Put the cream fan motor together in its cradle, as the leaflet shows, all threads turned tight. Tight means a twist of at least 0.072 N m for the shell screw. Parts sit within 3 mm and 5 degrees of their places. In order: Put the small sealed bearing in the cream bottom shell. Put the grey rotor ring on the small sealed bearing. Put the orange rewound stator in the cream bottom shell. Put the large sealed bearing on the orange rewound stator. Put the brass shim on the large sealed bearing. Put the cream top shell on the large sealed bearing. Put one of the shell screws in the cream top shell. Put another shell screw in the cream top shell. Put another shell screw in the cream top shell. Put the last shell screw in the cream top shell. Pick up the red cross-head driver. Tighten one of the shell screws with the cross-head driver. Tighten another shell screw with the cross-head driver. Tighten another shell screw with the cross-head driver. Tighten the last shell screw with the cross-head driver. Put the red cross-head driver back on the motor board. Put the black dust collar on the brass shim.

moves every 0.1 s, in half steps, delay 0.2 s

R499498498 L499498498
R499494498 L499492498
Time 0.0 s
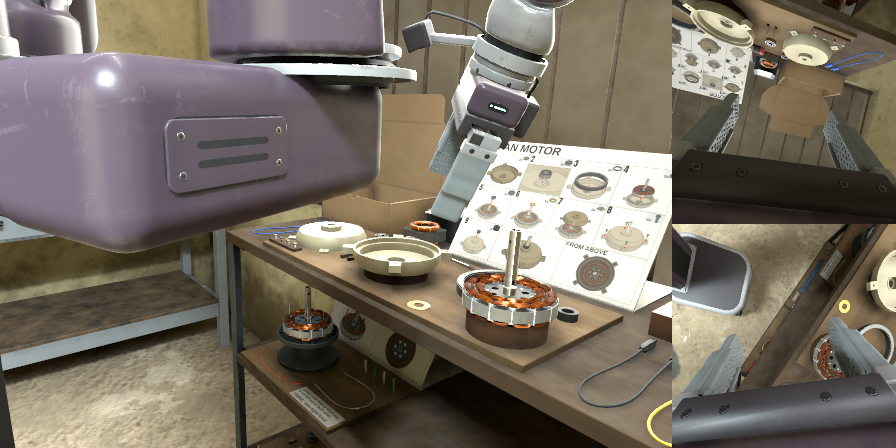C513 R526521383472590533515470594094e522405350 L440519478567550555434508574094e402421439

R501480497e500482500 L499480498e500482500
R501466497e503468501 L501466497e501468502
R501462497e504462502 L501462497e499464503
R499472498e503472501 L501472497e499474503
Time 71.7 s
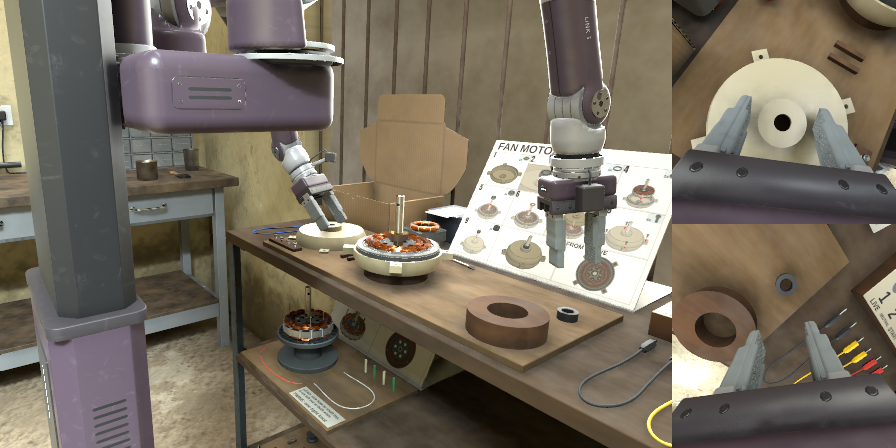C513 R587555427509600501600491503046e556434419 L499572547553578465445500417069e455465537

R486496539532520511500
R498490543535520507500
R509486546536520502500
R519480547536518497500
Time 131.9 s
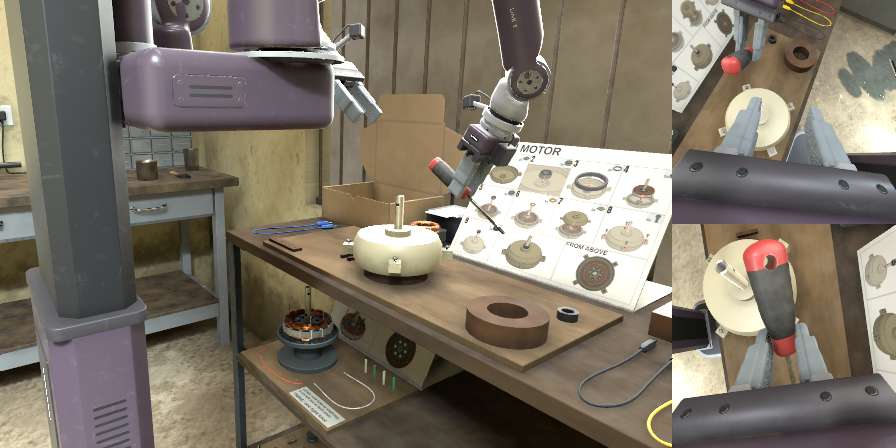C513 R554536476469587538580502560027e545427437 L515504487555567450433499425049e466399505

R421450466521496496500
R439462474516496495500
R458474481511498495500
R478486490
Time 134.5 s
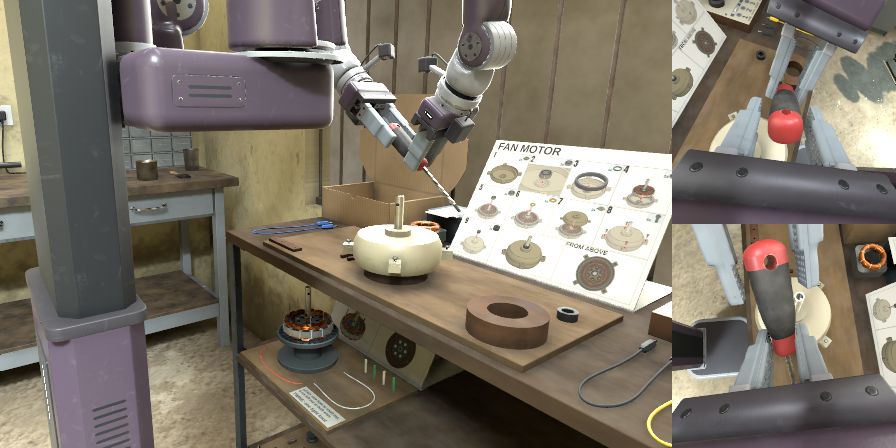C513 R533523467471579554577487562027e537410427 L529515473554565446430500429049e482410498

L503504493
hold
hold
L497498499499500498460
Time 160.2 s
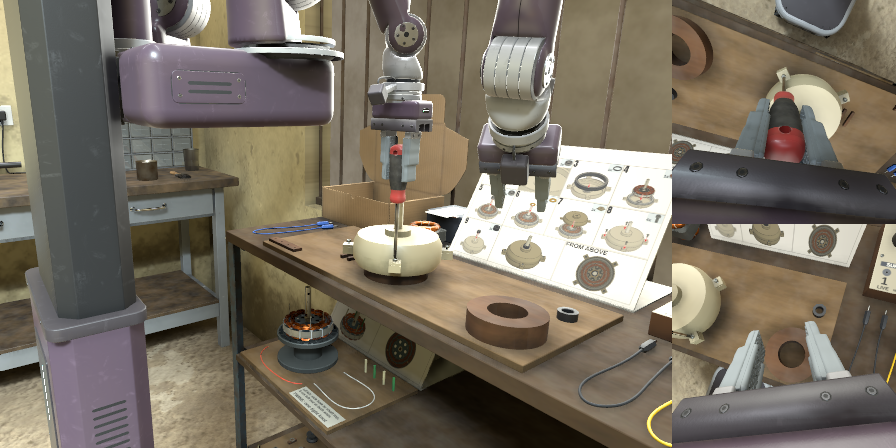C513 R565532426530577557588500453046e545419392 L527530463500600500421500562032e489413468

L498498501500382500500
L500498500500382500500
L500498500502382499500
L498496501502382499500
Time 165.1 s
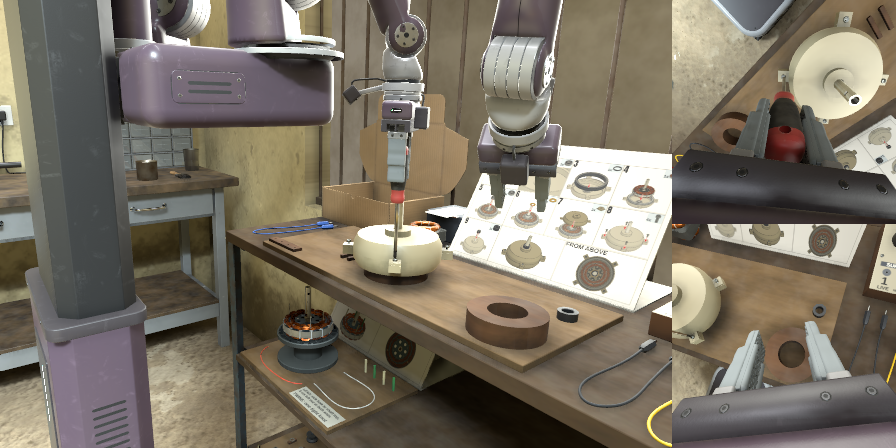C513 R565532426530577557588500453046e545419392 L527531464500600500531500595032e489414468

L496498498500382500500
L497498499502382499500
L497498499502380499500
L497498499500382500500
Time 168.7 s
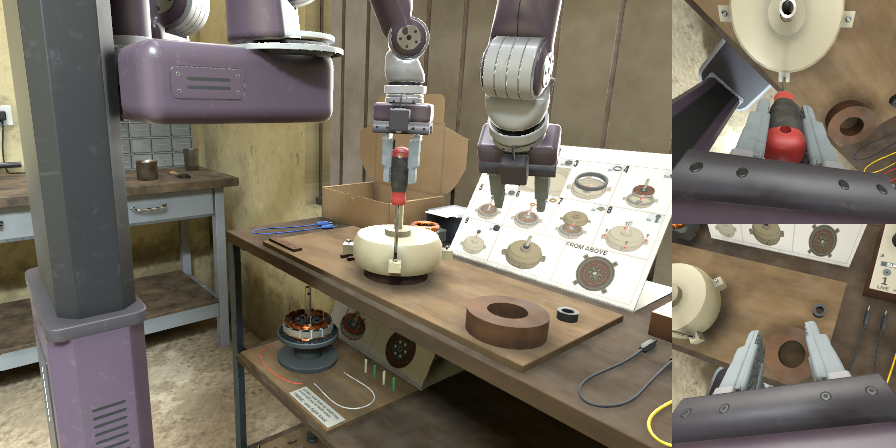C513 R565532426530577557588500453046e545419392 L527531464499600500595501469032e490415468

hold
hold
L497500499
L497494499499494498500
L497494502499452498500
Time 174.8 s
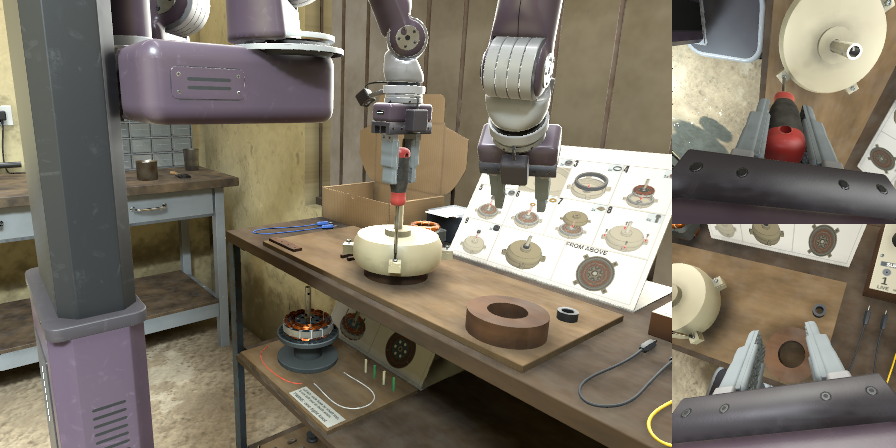C513 R565532426530577557588500453046e545419392 L527532464499600500583501556032e490415468

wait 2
L498488501
L498480501
L498476501500496500500
L498478501500486500500
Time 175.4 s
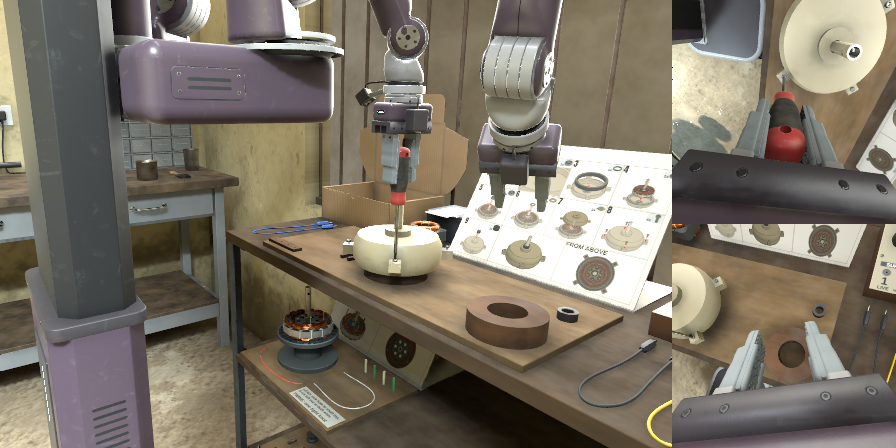C513 R565532426530577557588500453046e545419392 L527531464499600500582501557032e489414468

L502478503500468500500
L506478506500446500500
L511474510502424499500
L514470512502408499500
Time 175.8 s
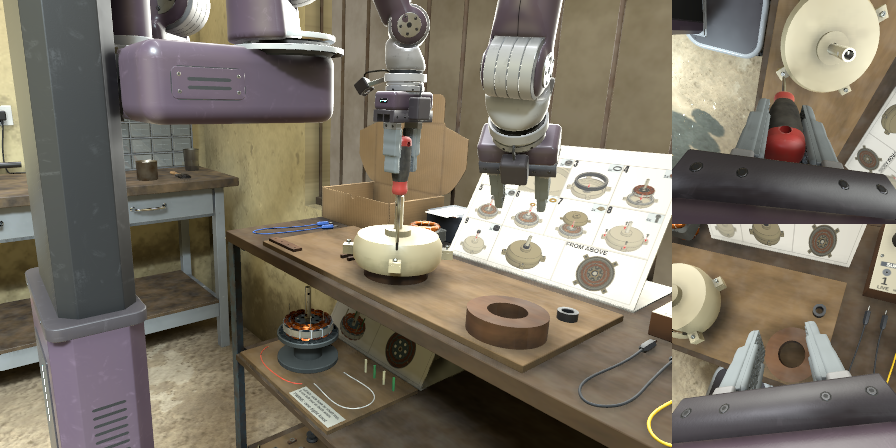C513 R565532426530577557588500453046e545419392 L528526464499600500575500566032e488411468

L516468514500398500500
L517470513500394500500
L521478515502392499500
L522488517502392499500
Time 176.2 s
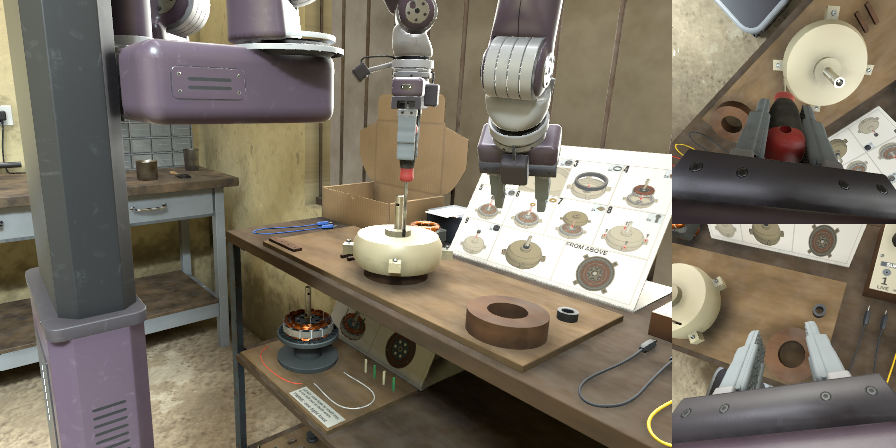C513 R565532426530577557588500453046e545419392 L531521466499600500530500596032e486409470

L526498519502392499500
L530504522500392500500
L532506522502392499500
L530508522502392499500
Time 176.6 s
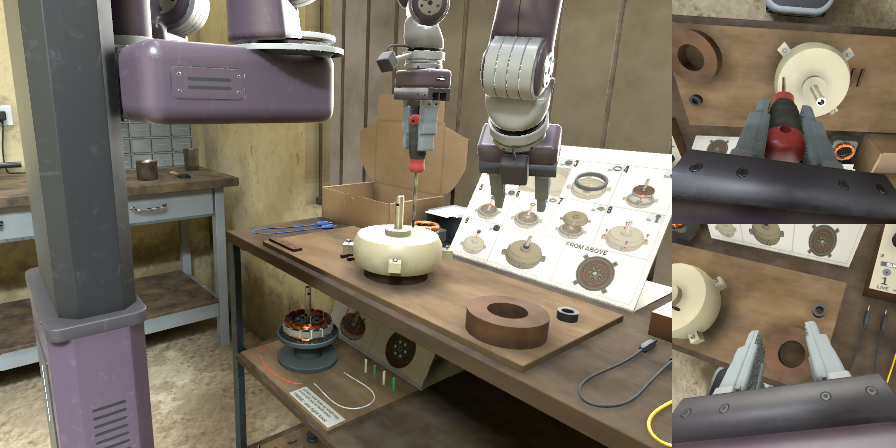C513 R565532426530577557588500453046e545419392 L535518470499600501452499588032e488410472

L530508522501392497500
L530508522501392497500
L530510522502392499500
L531510524502392499500
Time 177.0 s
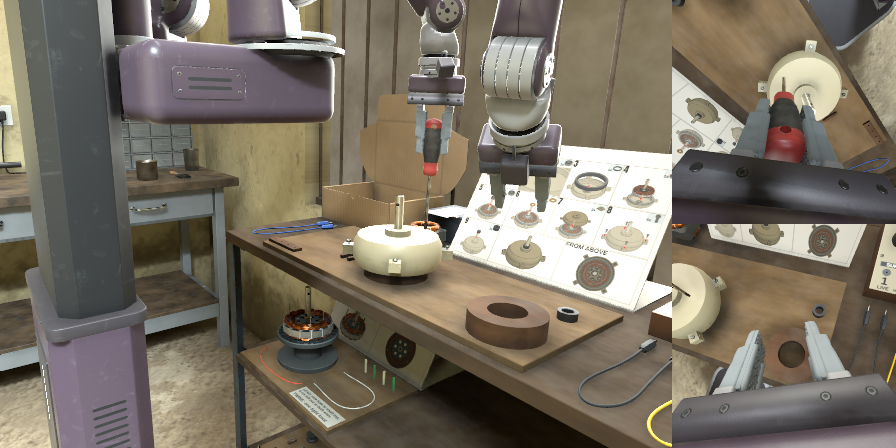C513 R565532426530577557588500453046e545419392 L543520474498600500403498526032e492415475

L532508522501394497500
L530508522501396497500
L526506519502406499500
L521506515502424499500
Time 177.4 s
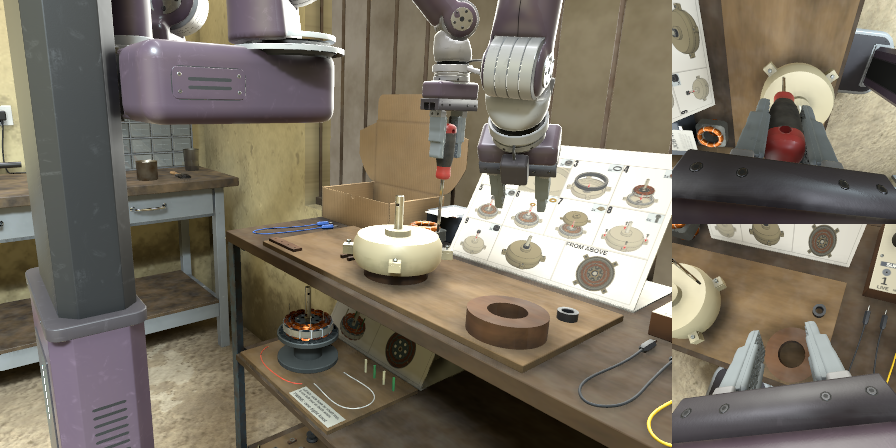C513 R565532426530577557588500453046e545419392 L551522480499600500420499440032e497421477

L512514509501450497500
L505520504499474498500
L499516503500490500500
hold
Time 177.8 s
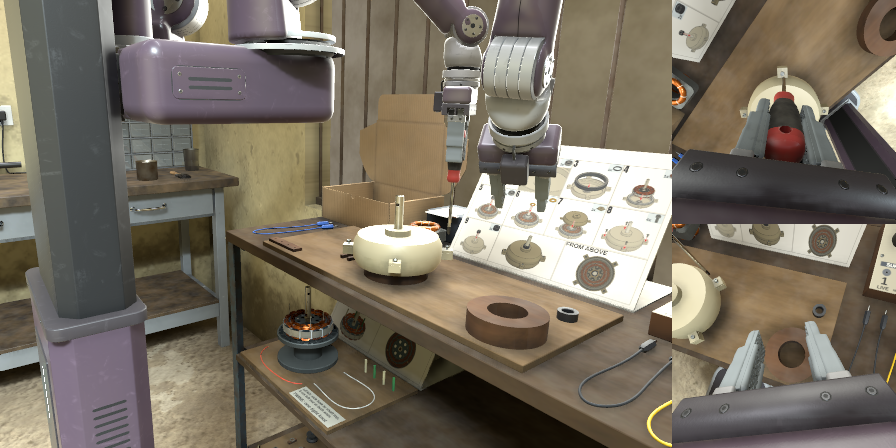C513 R565532426530577557588500453046e545419392 L556525483500600500465500406032e499426479

hold
hold
L494504501
L495512503
L495512503
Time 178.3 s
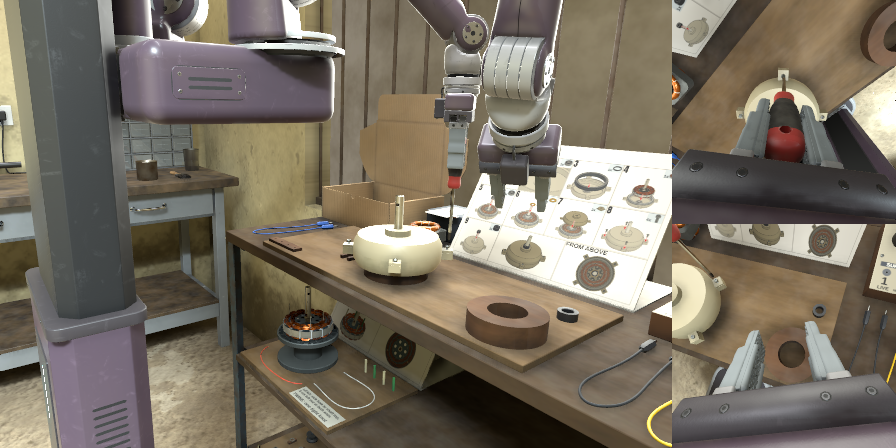C513 R565532426530577557588500453046e545419392 L556527483500600500469500405032e500428479

L497508502
L497508502
L497508499500508500500
L497504499500548500500
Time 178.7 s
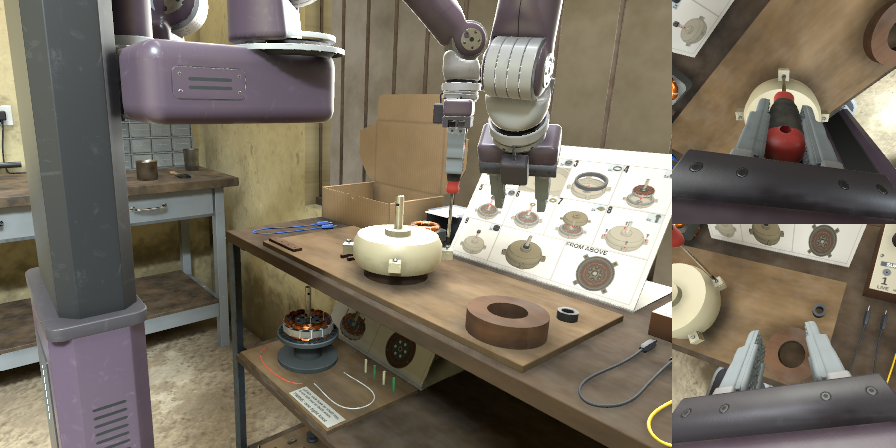C513 R565532426530577557588500453046e545419392 L556530484499600500469499405032e501429480

L496502498499592498500
L495502499499614498500
L495502499499618498500
L495502499500618500500
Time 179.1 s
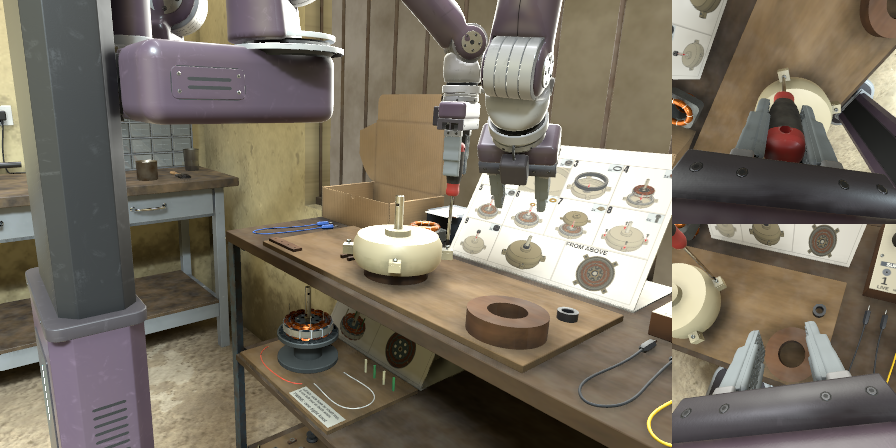C513 R565532426530577557588500453046e545419392 L556531484499600500438499421032e501430480

L495502499500620500500
L495502499500620500500
L495502499500620500500
L494502501500618500500
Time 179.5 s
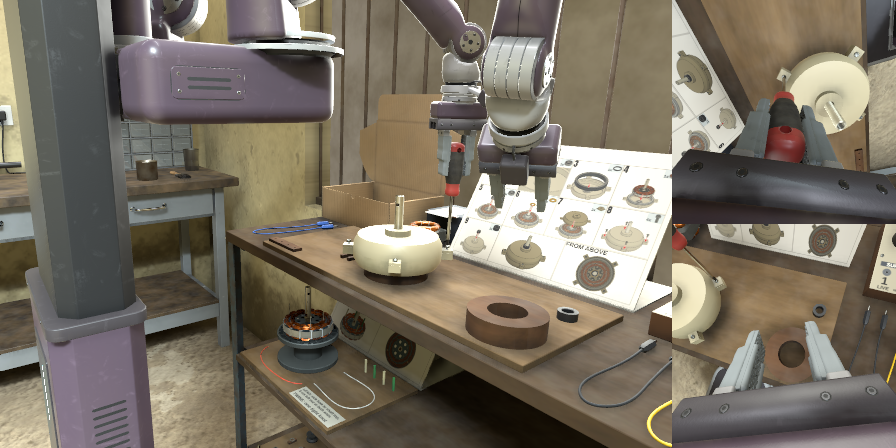C513 R565532426530577557588500453046e545419392 L555531483500600500401500486032e501430479

L494502501500620500500
L494502501500620500500
L494502501500620500500
L495502503500620500500
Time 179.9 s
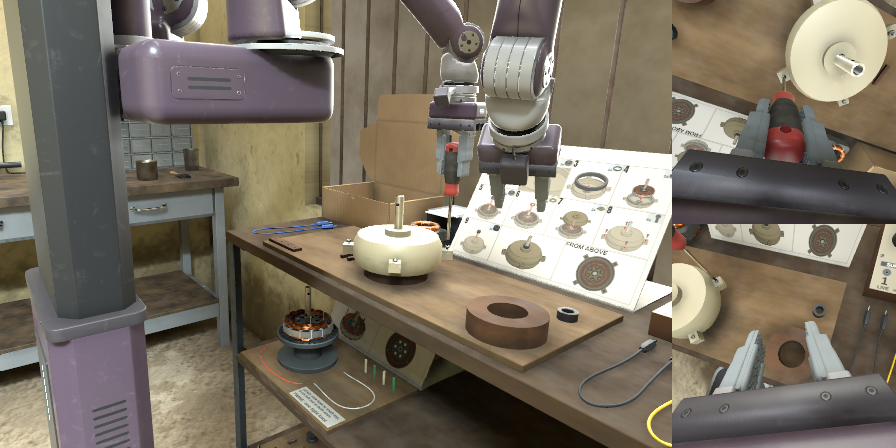C513 R565532426530577557588500453046e545419392 L555531483500600500434500575032e500429479

L495502503500620500500
L495502503500618500500
L496502505500620500500
L498502504500620500500
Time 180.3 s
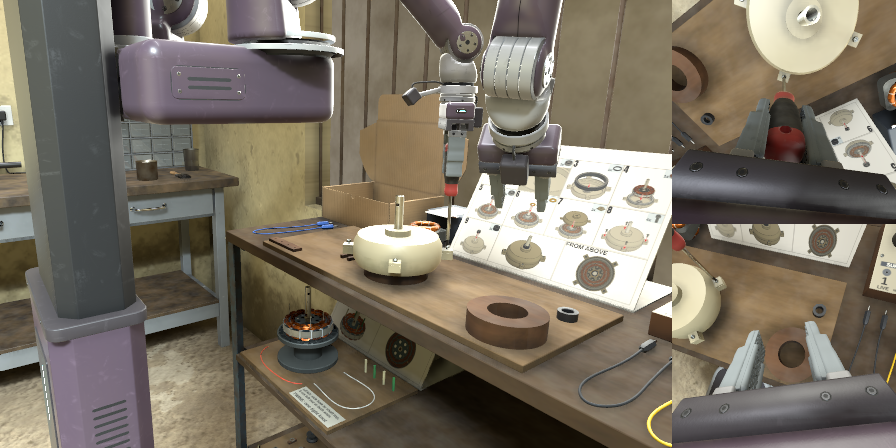C513 R565532426530577557588500453046e545419392 L555531484500600500506500600032e500429479

L498502504500620500500
L497502502502620499500
L498502501502620499500
L499502503500618500500
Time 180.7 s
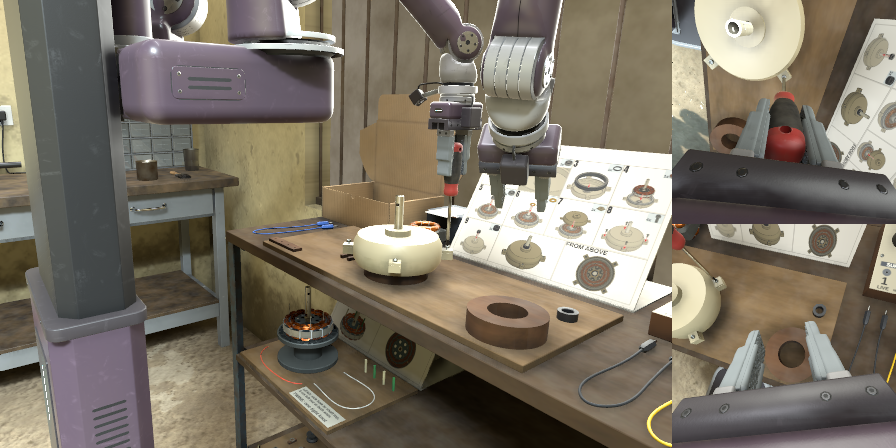C513 R565532426530577557588500453046e545419392 L555531484500600500587500550032e500429480

L499502503500612500500
L497502502499570498500
L496502500501528497500
hold
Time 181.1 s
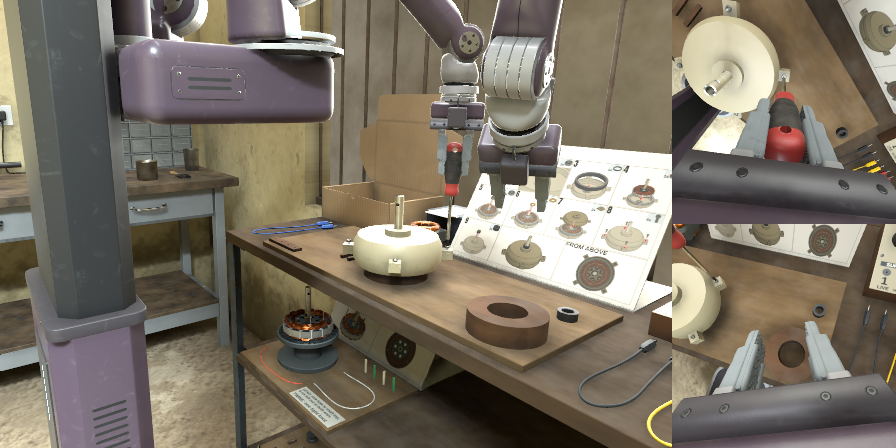C513 R565532426530577557588500453046e545419392 L555531484500600499594500467032e501430480

hold
L498496501
L498490501500492500500
L497488502500450500500
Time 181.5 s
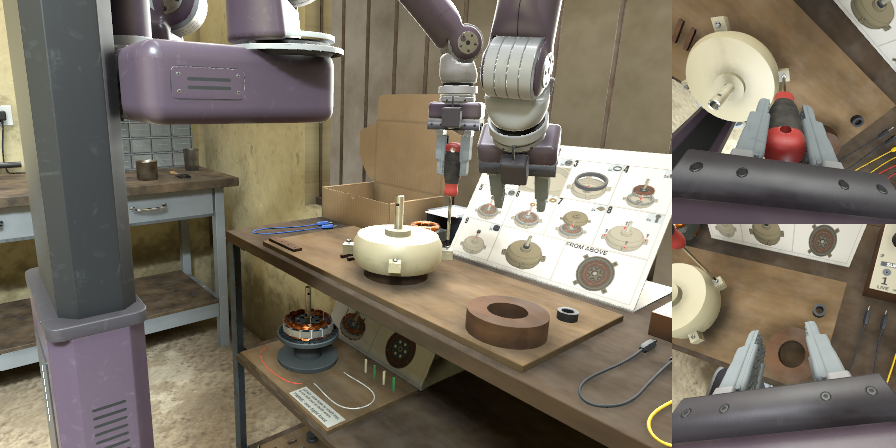C513 R565532426530577557588500453046e545419392 L555531484500600500590499456032e500429480

L494492501500406500500
L492496498500386500500
L493498497501384502500
L495498499501384502500
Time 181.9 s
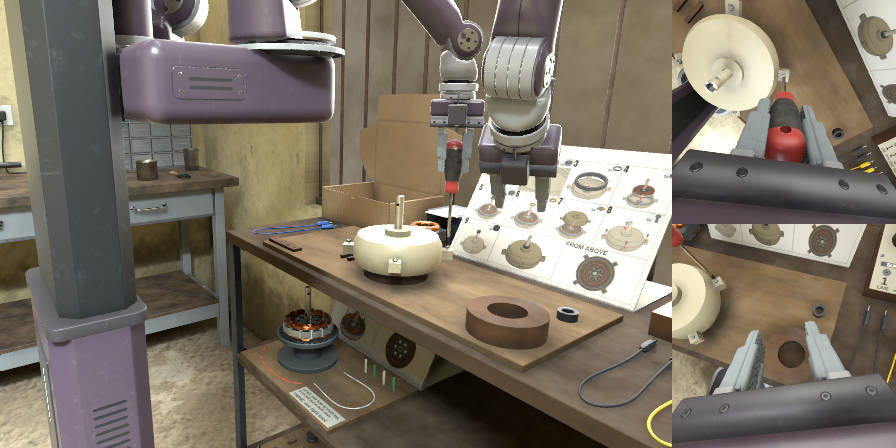C513 R565532426530577557588500453046e545419392 L555529485501600500600499491032e500428480

L497498499500382500500
L496498498500382500500
L496498498500382500500
L496498498500382500500
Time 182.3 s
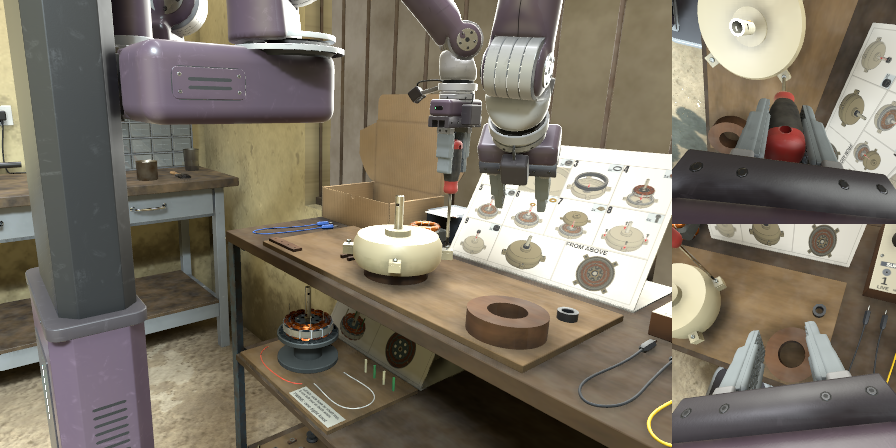C513 R565532426530577557588500453046e545419392 L555529484500600500579500562032e500428480

L496498498500382500500
L498498497500382500500
L499496498500382500500
L499496498500382500500
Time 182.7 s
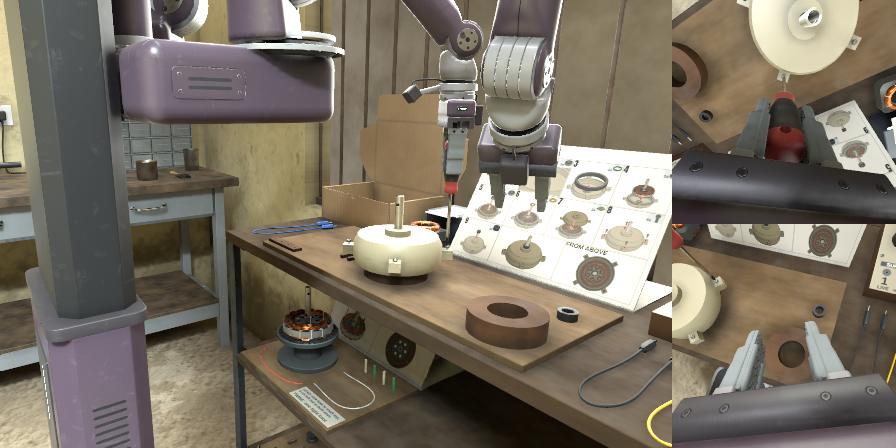C513 R565532426530577557588500453046e545419392 L554530484500600500491500600032e500428479

L500498500500382500500
L500498500500382500500
L500498500500382500500
L500498500502382499500
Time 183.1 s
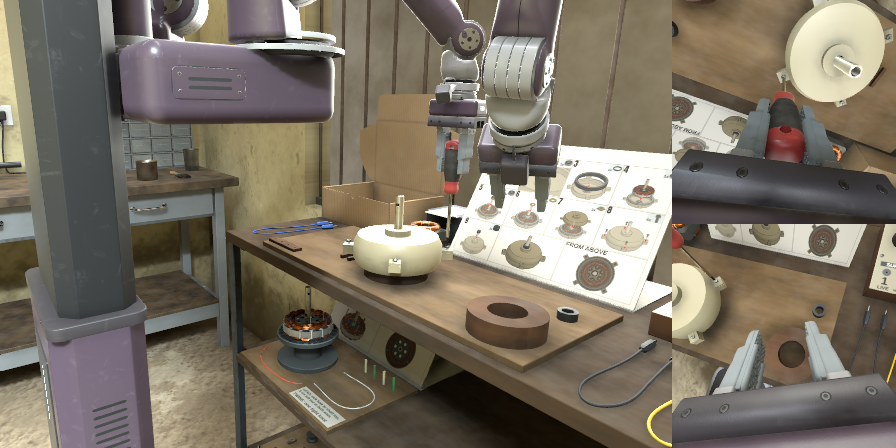C513 R565532426530577557588500453046e545419392 L555529483499600500425499566032e500429479

L501498502502382499500
L499498503500382500500
L498498504500380500500
L498498504502382499500
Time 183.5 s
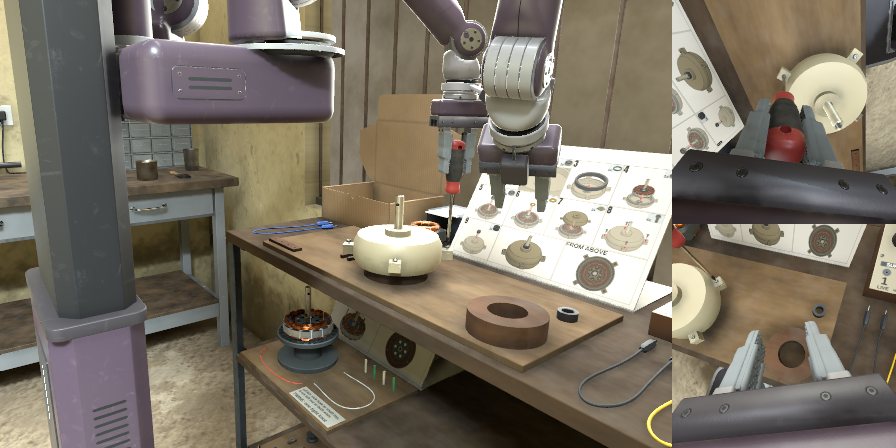C513 R565532426530577557588500453046e545419392 L556529483499600500404500473032e500429479

L497498502502390499500
L497504502500432500500
L498508501500484500500
L497506499500544500500
